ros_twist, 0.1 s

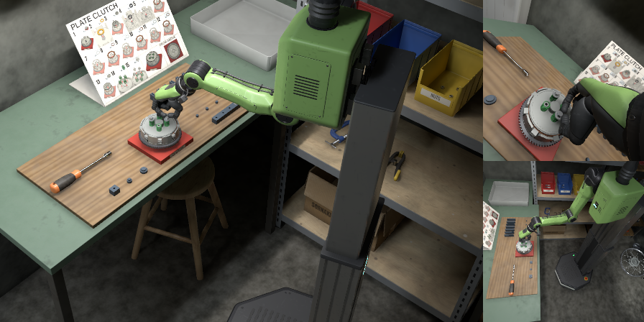R 542 -197 965, 0 0 -100, 99 -12 0, 0, tips 14 37 106, 21 53 108, 6 45 70, -10 42 62. Base. Camera -224 1238 2317, 24 -68 -69, -93 -37 4

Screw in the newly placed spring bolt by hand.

twist: {linear: {x: 0.000, y: 0.000, z: 0.000}, angular: {x: 0.00, y: 0.00, z: 0.00}}
gripper: {position: 0.000}
thumb: {thumb_x: 0.000, thumb_y: 0.000, thumb_z: 0.000}
index: {index_x: 0.000, index_y: 0.000, index_z: 0.000}
middle: {middle_x: 0.000, middle_y: 0.000, middle_z: 0.000}
ring: {ring_x: 0.000, ring_y: 0.000, ring_z: 0.000}
cmd_vel: {linear: {x: 0.000, y: 0.000}, angular: {z: 0.00}}
